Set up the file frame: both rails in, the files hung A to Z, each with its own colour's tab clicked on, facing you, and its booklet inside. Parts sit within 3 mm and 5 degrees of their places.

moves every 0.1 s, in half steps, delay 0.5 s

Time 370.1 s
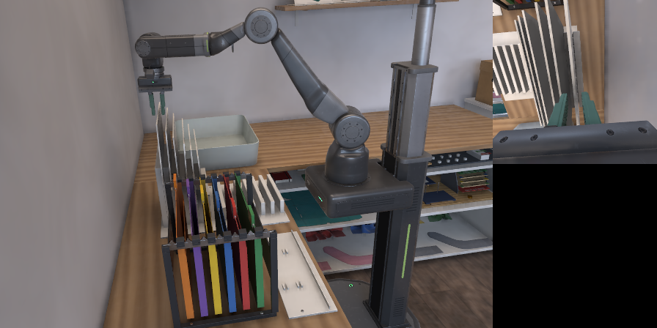C523 R423596591497600499401497483021e514525573

R504498499500500500478
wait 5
R502486500
R502466500
R503436495
R505408487
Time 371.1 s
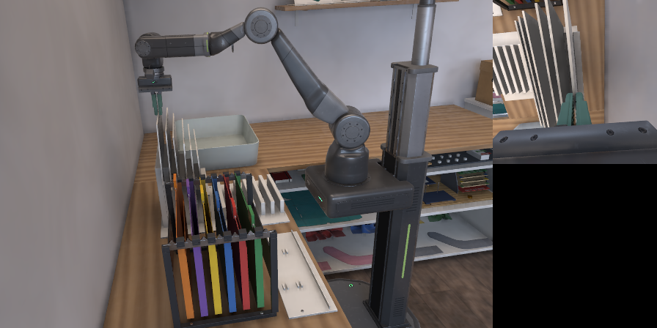C523 R423596591497600499401497483003e514525573

R509406464
R515430430
R517452403
R519464392
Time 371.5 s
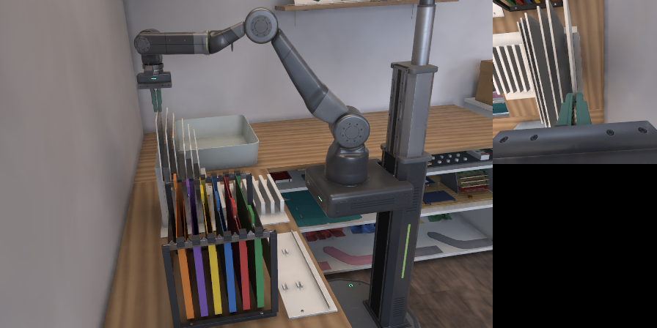C523 R423592591498600499401497483003e515524573

R521472392
R521478392
R521482390
R521488390500500498500
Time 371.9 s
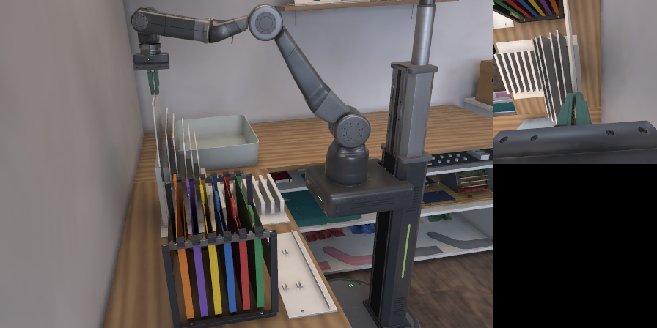C523 R424575581497600499401497483003e517522570

R523492389
R523494389
R523492389500500498500
R523494391
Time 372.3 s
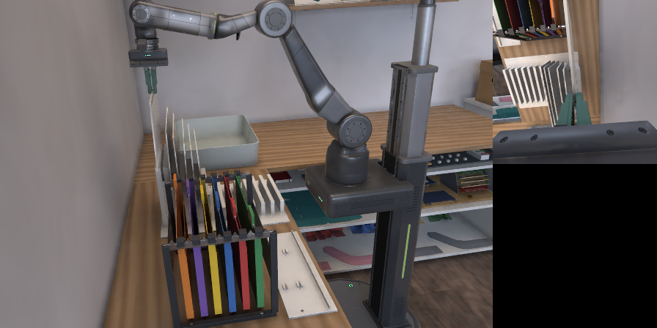C523 R429569555497600499401497483003e523519558

R535496397
R555494407
R577494426
R595496444500498502500
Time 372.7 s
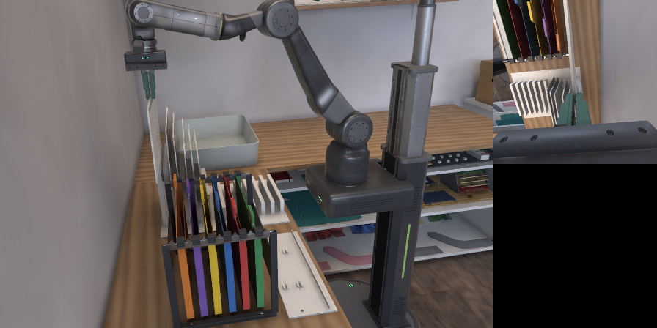C523 R433568534498600500401498483003e525519551

R604498459498498502500
R607498462498500502500
R605498463
R604498461500500502500
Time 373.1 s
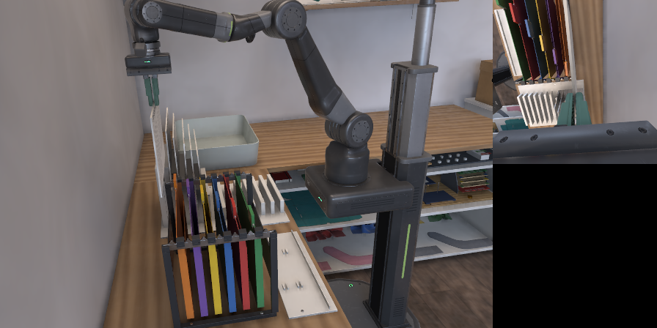C523 R442568513499600500401499483003e529519543

R604498461498500502500
R605498463498500502500
R591498468498500502500
R571498476
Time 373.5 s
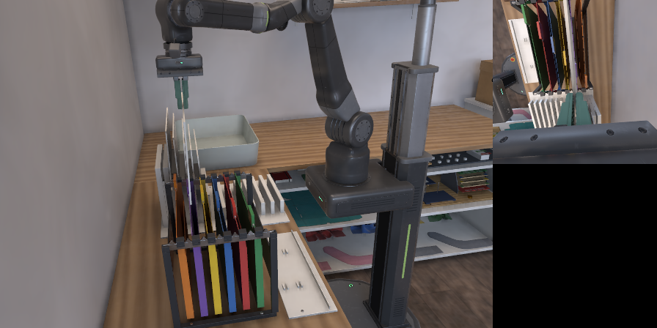C523 R466568502497600500402497483003e550508545

R544498485
R519498494500500500500
hold
hold
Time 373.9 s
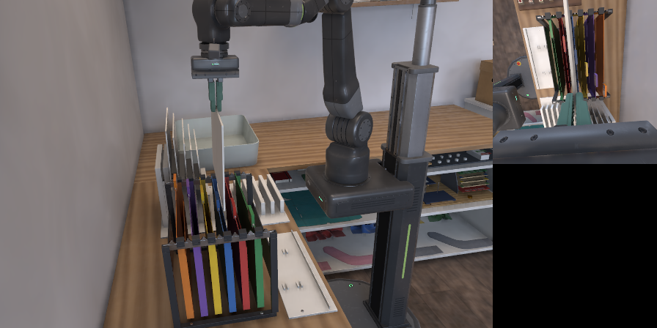C523 R487568494495600499402495483003e564503550

hold
hold
hold
R501496504
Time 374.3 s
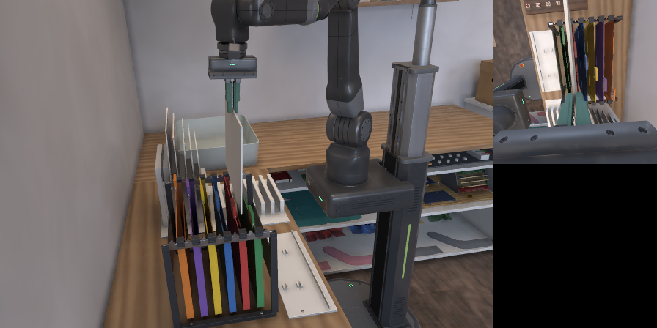C523 R493568492495600499402494483003e567502551

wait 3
R501518504
R501538504
R500554502
R500564502
R500582502
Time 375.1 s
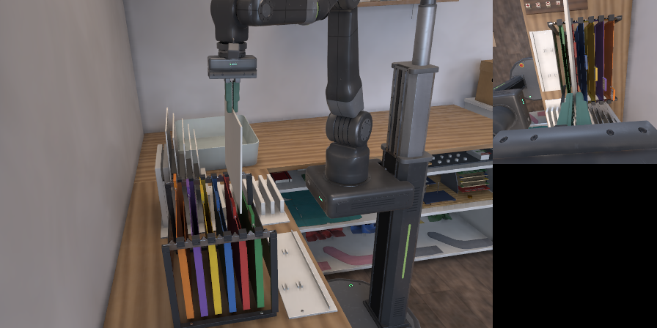C523 R493568492495600499402494483003e567502551

R500596502
R500604502
R498604502
R498602502
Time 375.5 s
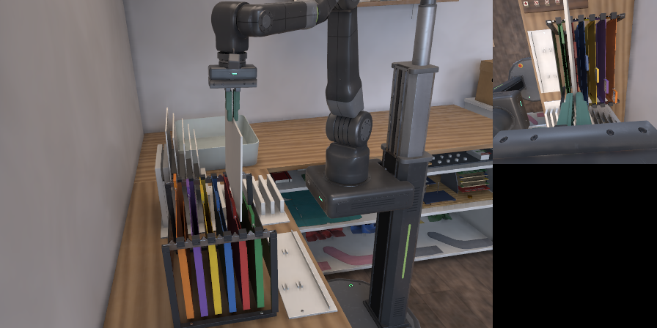C523 R493575492494600499402494483003e567503551

R498602502
R500602502
R500598502
R500580502
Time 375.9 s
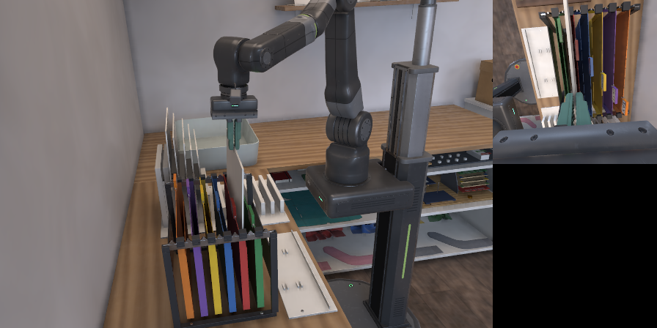C523 R492595492495600499402494483003e563504547

R500558502
R500538502
R501526504
R501514504
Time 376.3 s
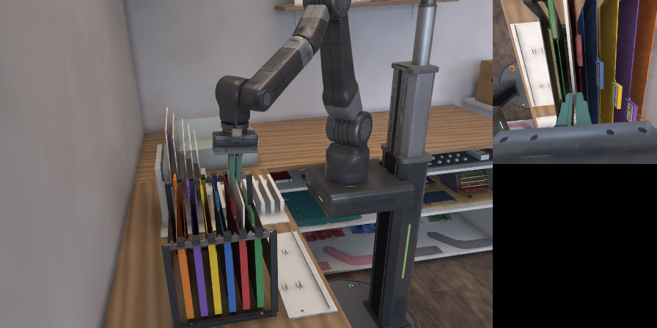C523 R492618492495600499402494483003e556508539

R503504504498500500510
R502498502498500500505
hold
hold
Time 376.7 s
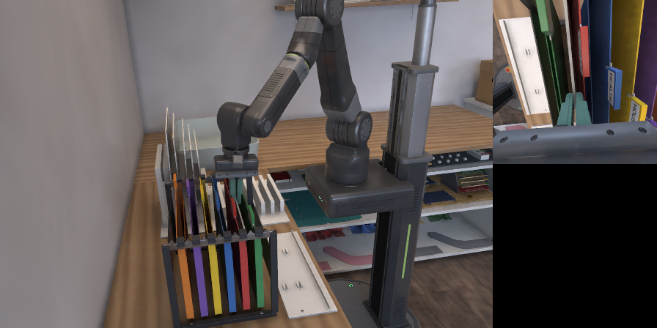C523 R491632491495600499402494483003e551512533

hold
hold
hold
hold
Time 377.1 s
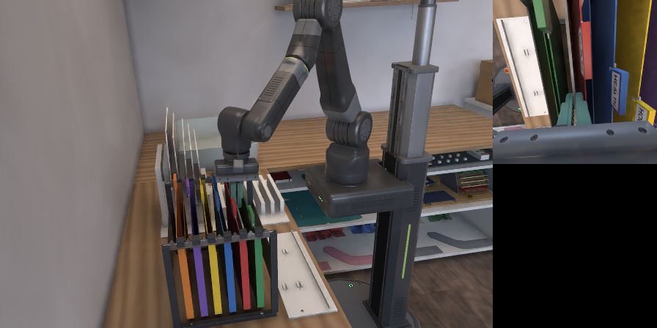C523 R492634492494600498402494483003e550512532

R500496502
R502478502
R505456503
R507428505
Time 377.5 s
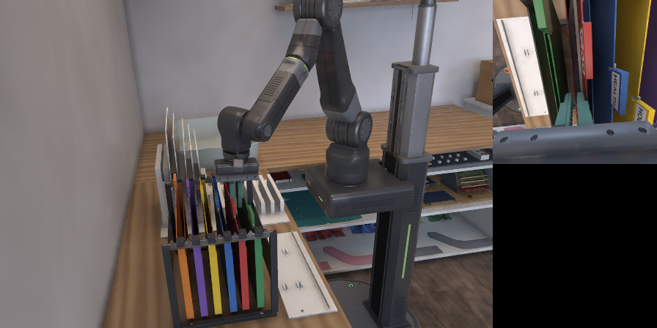C523 R492634492494600498402494483007e550512532

R504408507
R487412527
R469428551
R453446571
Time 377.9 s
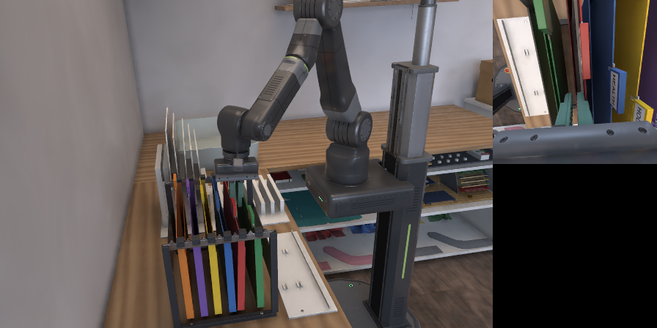C523 R491633491494600498402494483007e551512533

R447456580
R443462585
R443462585
R442462585
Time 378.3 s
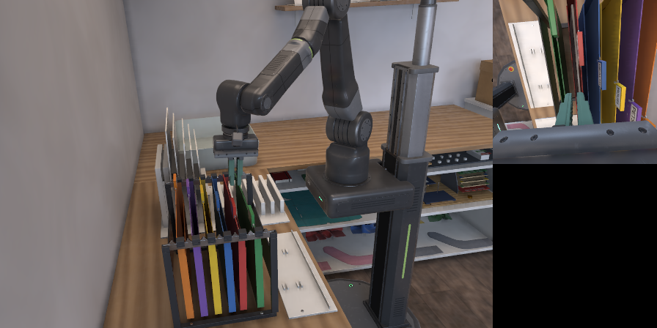C523 R490614495494600498402494483007e557506543

R443464583
R443466583502500500500
R441468583502500500515
R439472584
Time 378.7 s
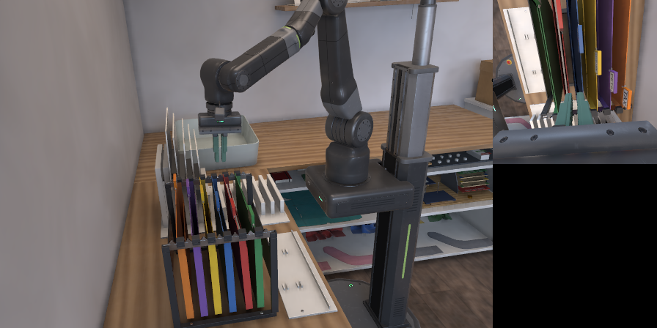C523 R480606509495600498402494483007e556505549

R439476584
R437480584502500498500
R435486584
R435490584502500498500
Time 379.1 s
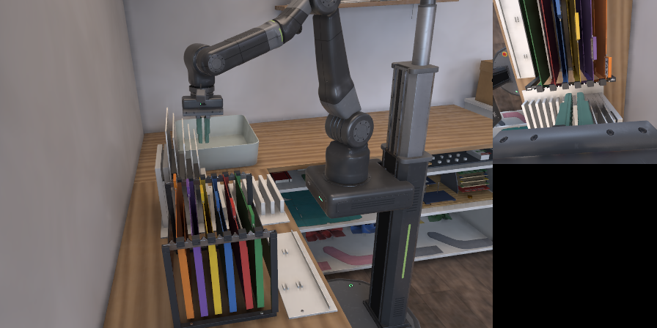C523 R466597529495600498402495483007e551506555

R437490582502500498500
R437492582501500496500
R438494578
R451494563502500498500
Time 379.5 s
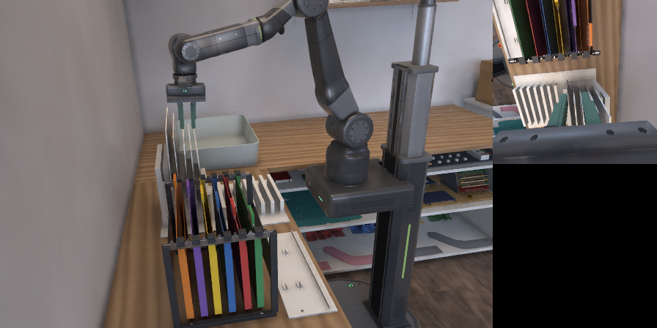C523 R454593544496600499402496483022e544508558

R468494545
R484496524
hold
hold
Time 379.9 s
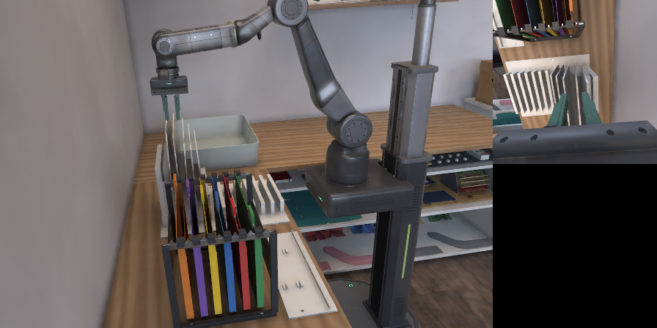C523 R440591562499600499402499483022e531514562

hold
hold
hold
R504498497
